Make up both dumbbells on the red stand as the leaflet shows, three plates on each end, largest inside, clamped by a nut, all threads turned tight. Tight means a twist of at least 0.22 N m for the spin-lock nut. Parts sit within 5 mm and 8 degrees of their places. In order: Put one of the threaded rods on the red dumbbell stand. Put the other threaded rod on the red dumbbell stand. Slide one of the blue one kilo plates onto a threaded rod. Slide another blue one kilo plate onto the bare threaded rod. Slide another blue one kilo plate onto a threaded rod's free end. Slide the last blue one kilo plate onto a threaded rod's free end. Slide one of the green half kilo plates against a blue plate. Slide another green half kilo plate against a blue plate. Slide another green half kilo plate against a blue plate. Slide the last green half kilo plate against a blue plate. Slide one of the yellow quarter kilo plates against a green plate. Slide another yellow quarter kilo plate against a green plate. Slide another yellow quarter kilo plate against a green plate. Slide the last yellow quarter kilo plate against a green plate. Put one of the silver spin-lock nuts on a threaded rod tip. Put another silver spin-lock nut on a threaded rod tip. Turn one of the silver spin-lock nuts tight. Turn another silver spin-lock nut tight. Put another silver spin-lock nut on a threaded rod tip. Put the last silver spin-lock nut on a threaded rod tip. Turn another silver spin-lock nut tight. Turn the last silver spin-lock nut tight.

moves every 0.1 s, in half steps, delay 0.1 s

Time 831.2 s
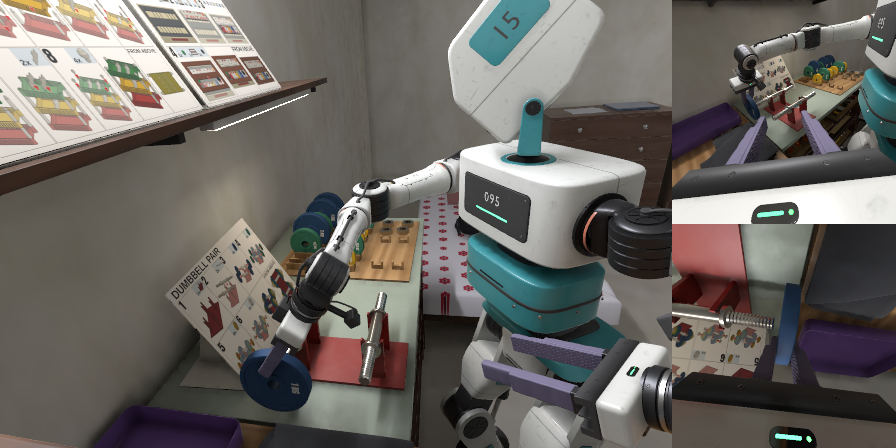C523 R447639400445583513477500403024e509579462 L545603358441530575579500562064e657572324

R507494523
R506494521
R506494519
R505492511
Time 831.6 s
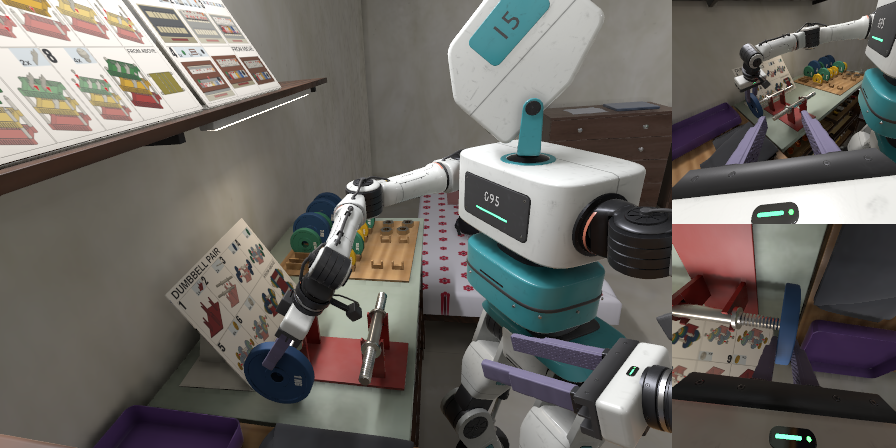C523 R448639406445583513477500403024e506579469 L545603358441530575579500562064e657572324

hold
hold
hold
R502494500
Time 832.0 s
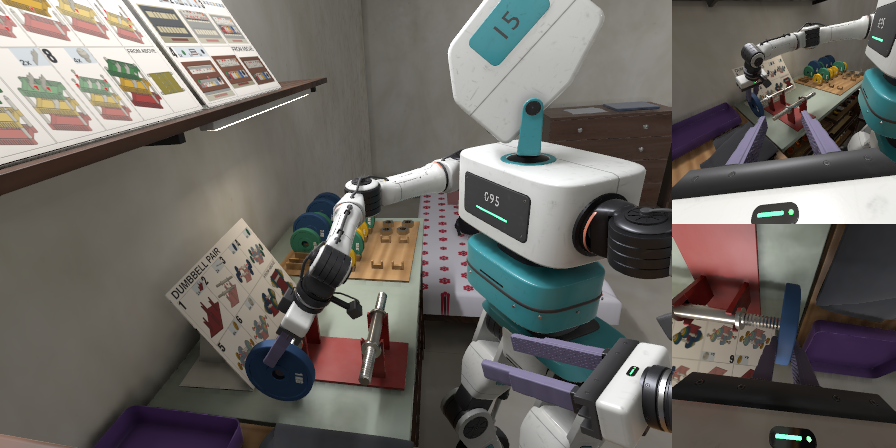C523 R449639407445583513477500403024e505579470 L545603358441530575579500562064e657572324

hold
hold
R502496500
hold
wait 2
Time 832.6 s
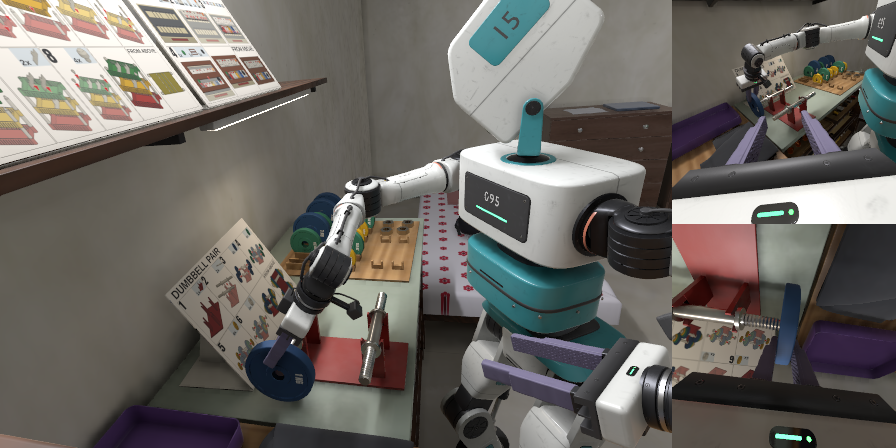C523 R449640407445583513477500403024e505579470 L545603358441530575579500562064e657572324

R506492515
R510494533e486490536 Le498500500
R512494549e481490548
R516494555e486496556 Le502510500
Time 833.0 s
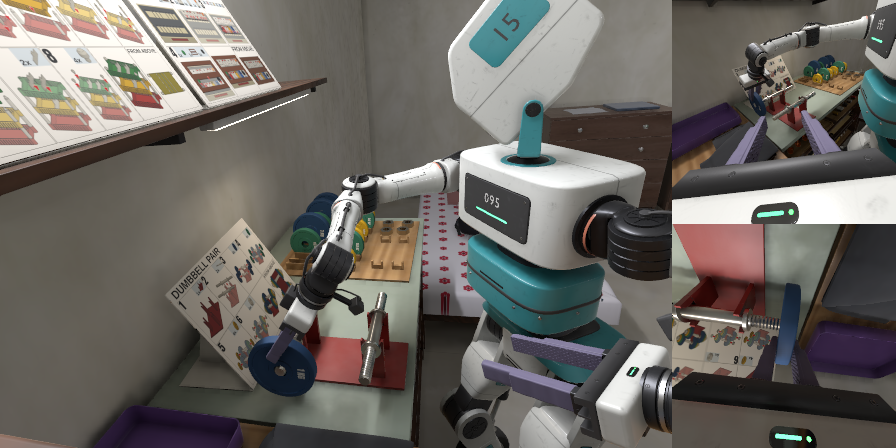C523 R450640411445583513477500403024e503579474 L545603358441530575579500562064e657572324

R514494555e484496556
R515496549e489494549
R512496537e494494537
R507500523502502500512e496498521
